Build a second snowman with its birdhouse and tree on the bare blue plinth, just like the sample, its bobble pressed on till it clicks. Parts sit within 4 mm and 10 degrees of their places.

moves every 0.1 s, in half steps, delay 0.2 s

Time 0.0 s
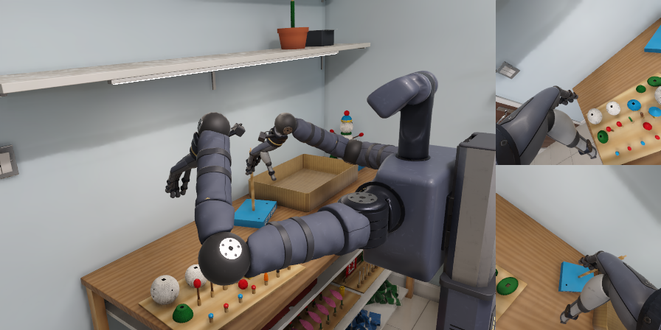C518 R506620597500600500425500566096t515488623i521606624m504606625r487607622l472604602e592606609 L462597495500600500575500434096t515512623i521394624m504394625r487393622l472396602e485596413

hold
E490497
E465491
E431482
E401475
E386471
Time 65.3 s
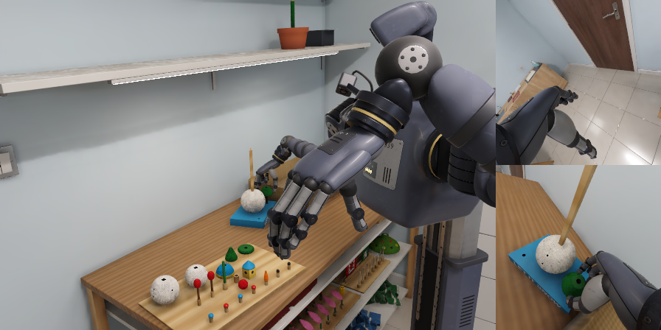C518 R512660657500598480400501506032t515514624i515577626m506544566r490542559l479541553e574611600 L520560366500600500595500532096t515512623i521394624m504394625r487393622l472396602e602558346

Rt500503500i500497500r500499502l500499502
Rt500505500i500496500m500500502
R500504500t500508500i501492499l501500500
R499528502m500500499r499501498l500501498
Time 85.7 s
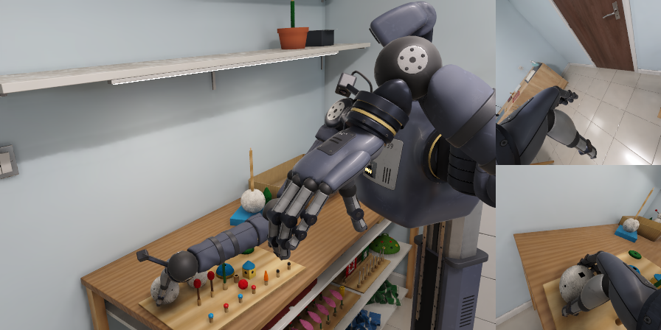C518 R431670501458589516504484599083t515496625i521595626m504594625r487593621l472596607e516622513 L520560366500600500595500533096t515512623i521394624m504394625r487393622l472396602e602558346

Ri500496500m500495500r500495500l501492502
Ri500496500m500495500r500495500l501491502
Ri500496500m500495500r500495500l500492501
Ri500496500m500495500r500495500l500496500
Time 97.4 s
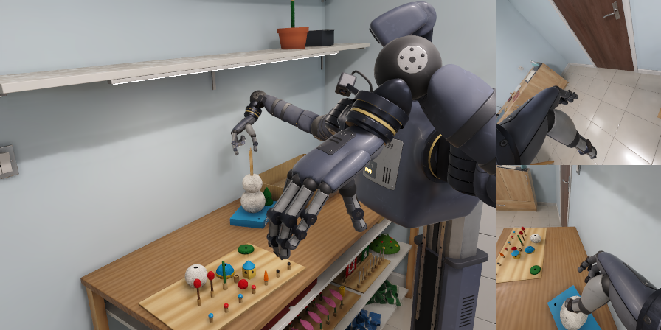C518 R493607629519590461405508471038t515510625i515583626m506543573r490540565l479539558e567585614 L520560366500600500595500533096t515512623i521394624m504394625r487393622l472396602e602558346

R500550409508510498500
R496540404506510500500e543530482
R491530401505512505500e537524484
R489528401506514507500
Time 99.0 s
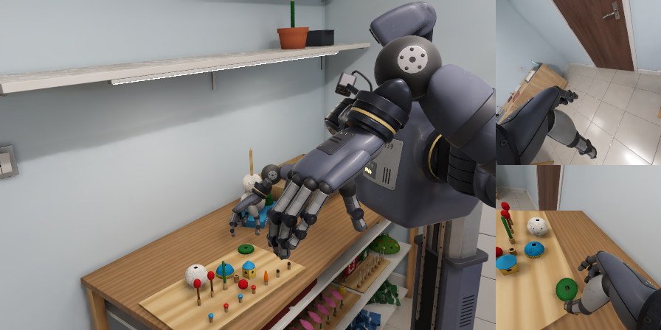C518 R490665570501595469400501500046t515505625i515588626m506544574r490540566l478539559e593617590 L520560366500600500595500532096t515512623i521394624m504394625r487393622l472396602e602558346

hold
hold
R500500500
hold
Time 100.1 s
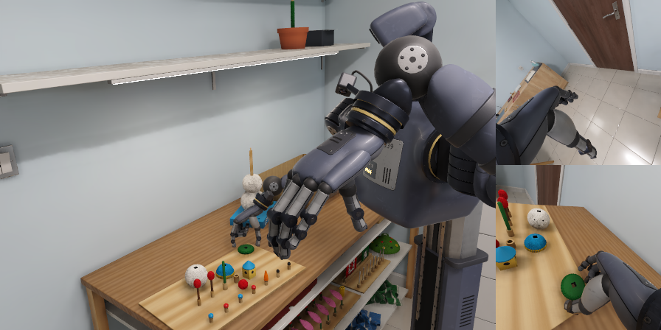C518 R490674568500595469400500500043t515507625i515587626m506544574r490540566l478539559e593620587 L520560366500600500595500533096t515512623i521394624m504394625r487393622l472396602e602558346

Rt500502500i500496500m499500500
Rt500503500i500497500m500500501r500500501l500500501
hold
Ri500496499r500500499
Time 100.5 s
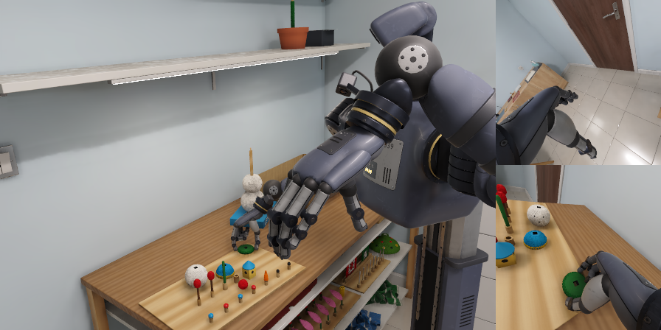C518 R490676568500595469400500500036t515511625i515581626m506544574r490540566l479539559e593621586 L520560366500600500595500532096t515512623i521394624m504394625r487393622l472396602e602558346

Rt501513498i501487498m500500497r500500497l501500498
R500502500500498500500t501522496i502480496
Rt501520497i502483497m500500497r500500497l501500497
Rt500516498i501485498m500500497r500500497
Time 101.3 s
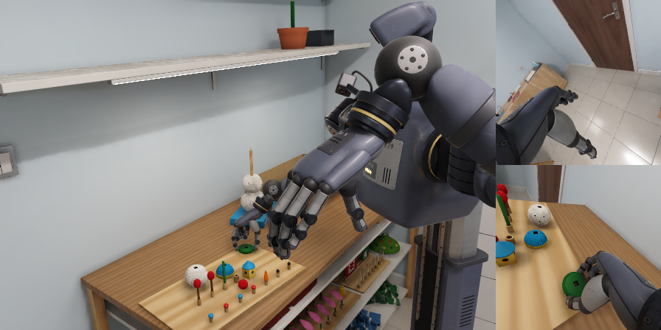C518 R490675568500595469400500499032t515514624i515578625m506544569r490540561l479539555e593620587 L520560366500600500595500533096t515512623i521394624m504394625r487393622l472396602e602558346

R498410554500488500500m500500503r500501502l500500502
R496408561500486500500t500505500i500495500
R497412565500486500500t500507500i500493500m500500501r500501500l500500501
R498416569500486500500i501493499m500500498r500501498l500501499
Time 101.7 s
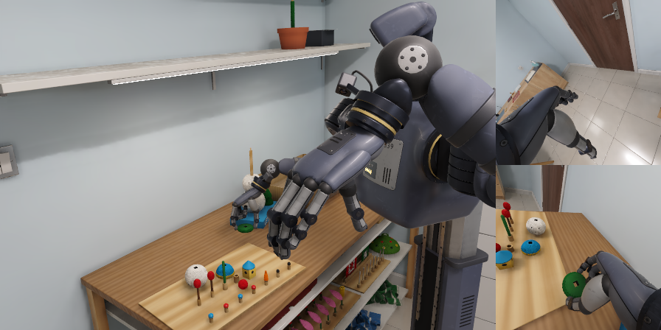C518 R490658578502595469400500493034t515512624i515579625m506544569r490541561l479540556e592612595 L520560366500600500595500532096t515512623i521394624m504394625r487393622l472396602e602558346

R497418573500486500500i501494499m500500497l500501498
R496418576499486498500t500505500i501496500
R496420576499486498500t500504500m500500501r499500500
R497422578500486500500t500505500m500500501l500500501
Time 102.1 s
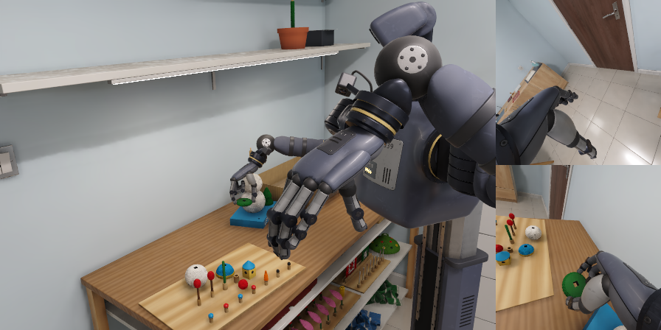C518 R489639593505595470402500483033t515513625i515578625m506544568r490541560l479540555e589603603 L520560366500600500595500532096t515512623i521394624m504394625r487393622l472396602e602558346

R497422578500486500500t500504499m500500501r500500501
R497422578500486500500i500497499m500500501r500500502l501499501
R495422578500486500500l501499501e439470521
R495424578499486498500t500503500m500500502e433466519
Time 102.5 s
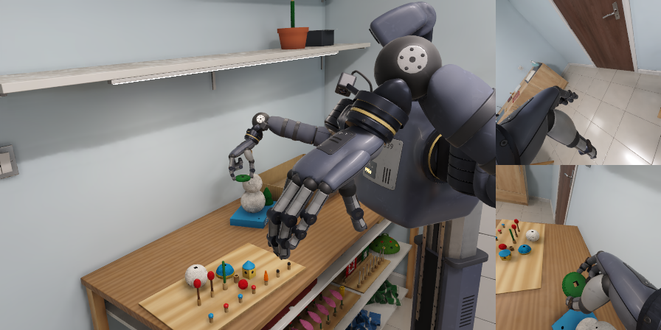C518 R489622610508595470404500472033t515513624i515578626m506544568r490541561l478540555e581596609 L520560366500600500595500532096t515512623i521394624m504394625r487393622l472396602e602558346

R495428580501484498500t500505500i500494500m500500501e433448521
R495436588502484499500t500507500i500493500m500500499r500500499l500500499
R496448590502486499500m500500497r500500498l500501498
R505468571502490499500t501506500
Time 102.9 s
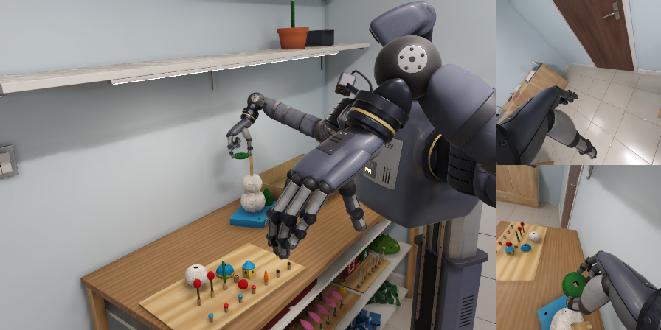C518 R488606627512595471408500462033t515513624i515578625m506544570r490541562l479540556e568587613 L520560366500600500595500532096t515512623i521394624m504394625r487393622l472396602e602558346

R515486546501494498500t501505500i501495500
R513498523t501504500i501496500m500500501l500500501
Rt500503500i501497500r500500501
Rm500500502r500500502l501499502
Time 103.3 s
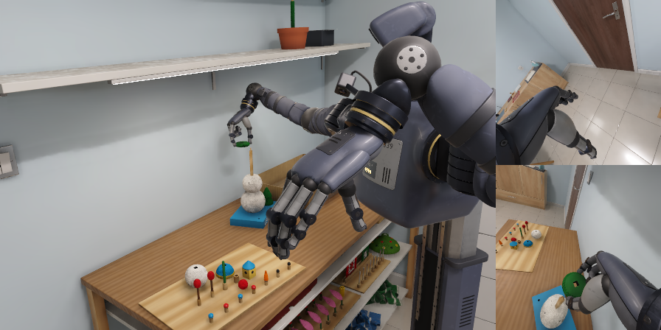C518 R489600641514595472410500456033t515513625i515578626m506544567r490541560l478541554e557577615 L520560366500600500595500532096t515512623i521394624m504394625r487393622l472396602e602558346

Rt500502500i500498500m500500502r500500502
R500500500t500503500m500500502r500500502l501499502
Ri500497499l500500501
Rt500504499i500496499
hold
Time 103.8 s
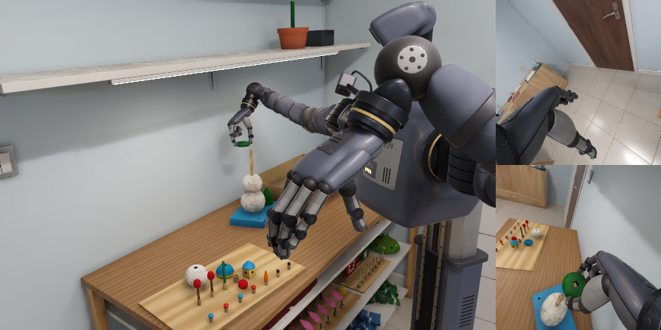C518 R489600641514595472410500456034t515512625i515579626m506543570r490541562l479539557e556576615 L520560366500600500595500533096t515512623i521394624m504394625r487393622l472396602e602558346

Rt500507499i500494499m500500499r500500499l500500499
Rt500507500m500500498r500500498l500501498
R504500499t500506500m500500497r500500497
R524502497500502500500i501495500l501500498
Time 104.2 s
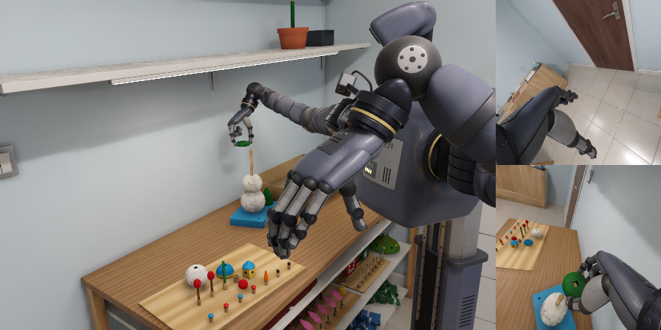C518 R490600641514595472410500456033t515513624i515578625m506544570r490541563l478540557e556576615 L520560366500600500595500532096t515512623i521394624m504394625r487393622l472396602e602558346

R543502497500504500500t500505500
R538508496
R522514496500502500500
R508518498i500496500m500500501r500500501l500500501
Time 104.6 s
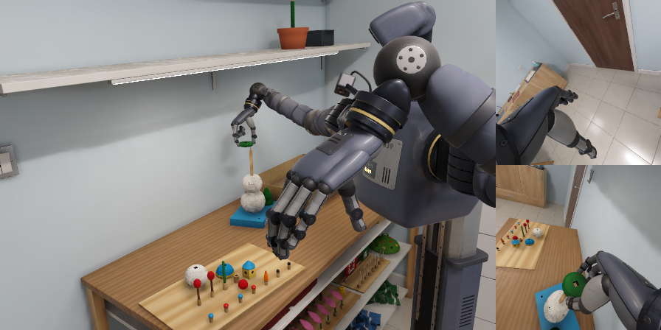C518 R494600641513595472410500457033t515513624i515578625m506544568r490541560l479540554e560579615 L520560366500600500595500532096t515512623i521394624m504394625r487393622l472396602e602558346

R500520500
R498522501
R500520500t500504500e510500499
R502512499m500500501e508500500
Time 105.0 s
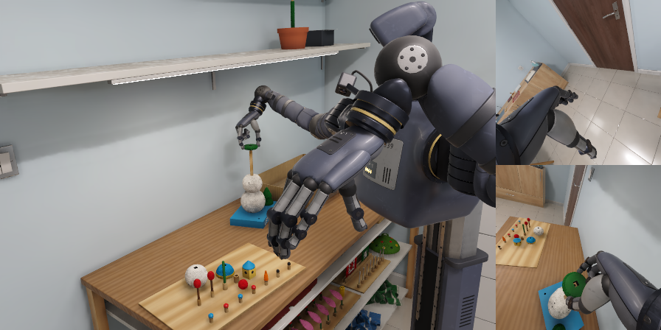C518 R497604640513595472409500458033t515513624i515578626m506544568r490541561l479540555e564583614 L520560366500600500595500532096t515512623i521394624m504394625r487393622l472396602e602558346

Rt500503500i500496500r500500501l500500501
Rm500500501
Rt500504500
R500504500
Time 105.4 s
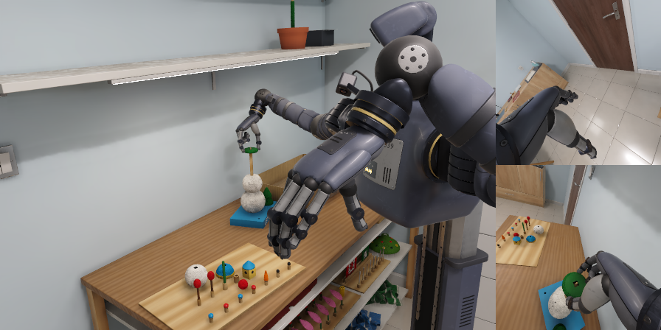C518 R497607640513595472409500458034t515512625i515578626m506544569r490541561l478540555e565583614 L520560366500600500595500533096t515512623i521394624m504394625r487393622l472396602e602558346

R500528500t500503500i501497500m500500501r500500501
R501556502l501500501
R501572502i500498499m500500501
R500578500i500497499
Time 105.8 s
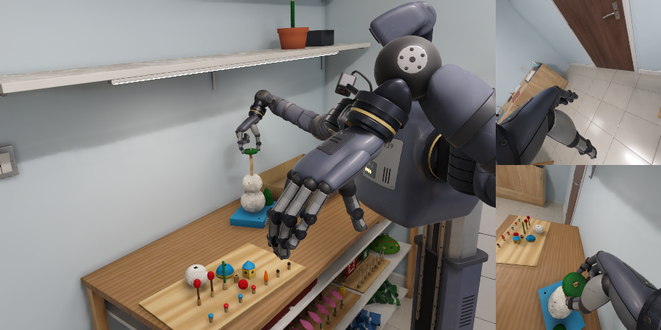C518 R497609640513595472409500458034t515512625i515578626m506543570r490541562l478540556e565584614 L520560366500600500595500533096t515512623i521394624m504394625r487393622l472396602e602558346

R500572500t500505499i500496499
R500560500t500508499i501493499m500500499r500500499l500500499
R500542500t500509499i501492499m500500497r500500497l500500498
R500526500t500506500i500494500m500500498r500500498e504502499
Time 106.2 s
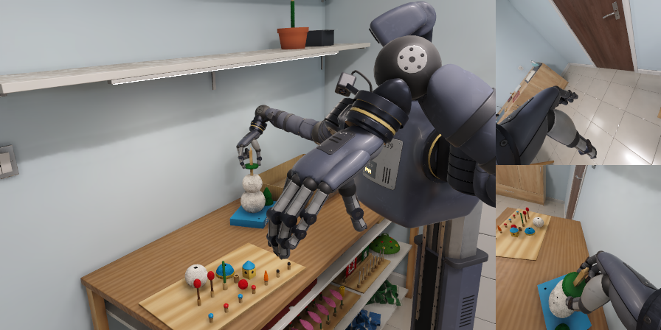C518 R497625640514595472409501458034t515512625i515578625m506543571r490541563l479540557e566589612 L520560366500600500595500532096t515512623i521394624m504394625r487393622l472396602e602558346

R500512500t500502500i500498500m500500501r500500501l500500501
R500504500t500499500i500501500
Rt500498500i500502500
Rt500497500i500504500
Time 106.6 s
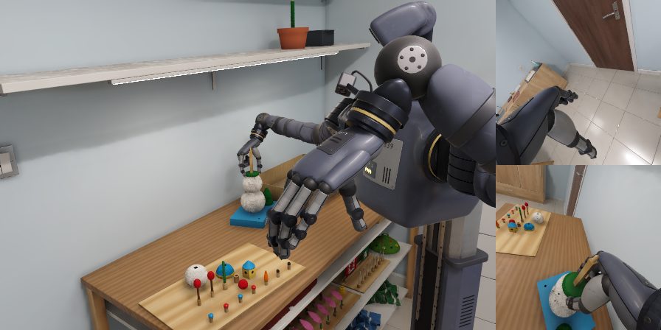C518 R497632640513595472409500458033t515513624i515578625m506543569r490541561l479540556e566590612 L520560366500600500595500532096t515512623i521394624m504394625r487393622l472396602e602558346

Rt500496500i500505500
R500500500t500496500i500506500m500500502r500500502l500500501
Rm500500503l500500502
Rm500500503r500500502
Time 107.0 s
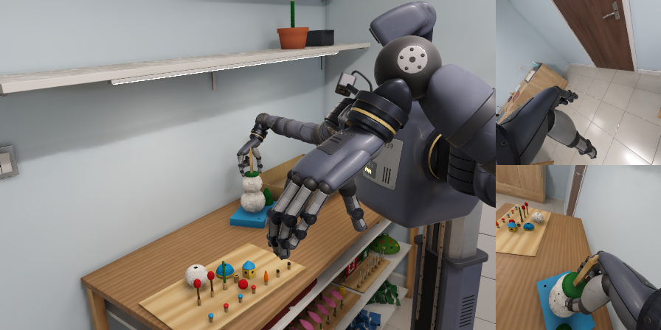C518 R497632640513595472409500458039t515509624i515582625m506544570r490541562l478540557e566591612 L520560366500600500595500532096t515512623i521394624m504394625r487393622l472396602e602558346

hold
R500496500m500500501r500499501l501499501
R497472505r500499501
R496446509
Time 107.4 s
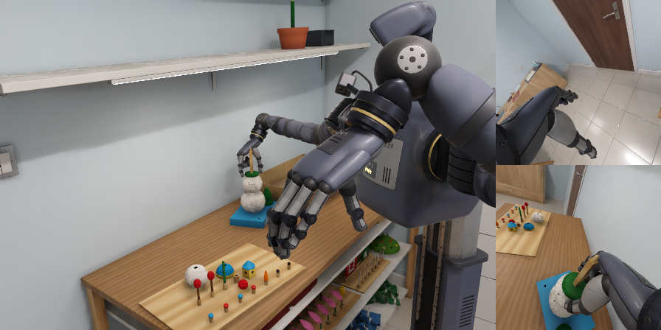C518 R497632640513595472409500458044t515506624i515586625m506543574r490541565l478540559e566591612 L520560366500600500595500533096t515512623i521394624m504394625r487393622l472396602e602558346

R494438510
R496448507
R497470505
hold
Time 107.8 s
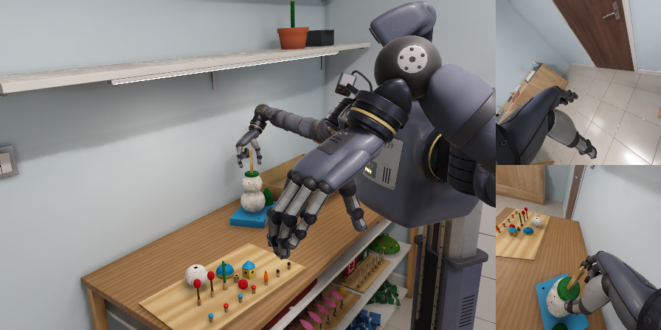C518 R496621642513595472409500458044t515506624i515586625m506543574r490540566l479539560e564587613 L520560366500600500595500532096t515512623i521394624m504394625r487393622l472396602e602558346

hold
R500500500
hold
Rt500498500i501503500m500500504r500500501
Rt500493501i502510501m499503521r499499514l500499504
Rt500486500i504515500m498524542r498511539l500501526
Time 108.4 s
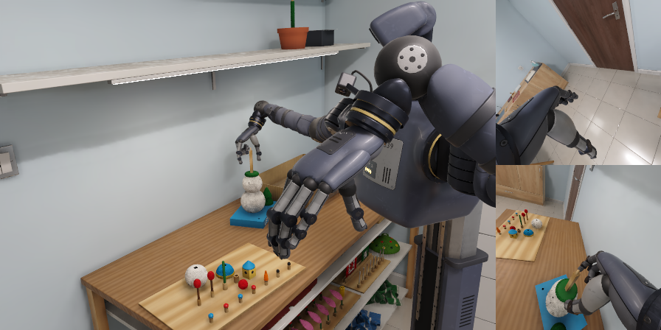C518 R496619642513595472409500458044t515506624i515586625m506543574r490540566l479539560e563585614 L520560366500600500595500532096t515512623i521394624m504394625r487393622l472396602e602558346

Rt500485498i505514498m498555543r496545552l497524546
Rt500490498i504508498m499551526r498560538l491558538
Rm500536507r500547514l493561513
Rm500516500r501524500
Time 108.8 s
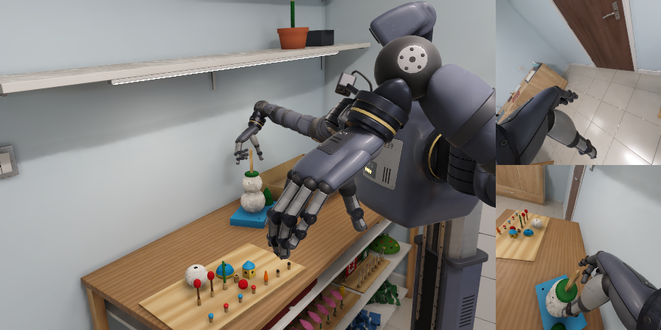C518 R496619642513595472409500458077t515493624i519602625m504569619r488553609l479541590e563585614 L520560366500600500595500532096t515512623i521394624m504394625r487393622l472396602e602558346

Rr500512498l500514494
R499496496t500503501i500492501m500496499r500499499l500501500
R490480472501506502500t500510501i500491501m500490500r500497499l500495503
R482464443501512504500i500493501m500495500
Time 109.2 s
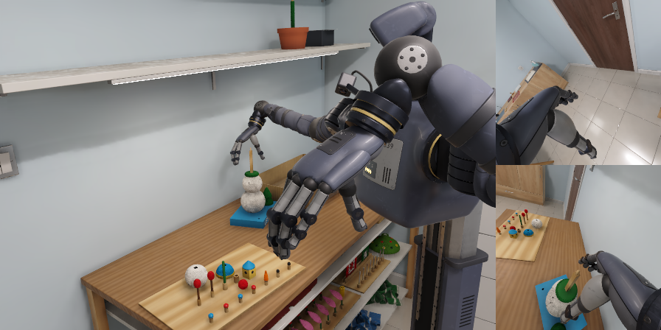C518 R496619642513595472409500458096t515488623i521606624m504606626r488604622l472602603e563585614 L520560366500600500595500532096t515512623i521394624m504394625r487393622l472396602e602558346

R478454419501516504500m500496500r500496500l501498501
R472452408501518504500t500504501i500496501l501499501e539524489
R469466403501520504500t501500500i500499500
R468486401501522504500t500499500i500501500
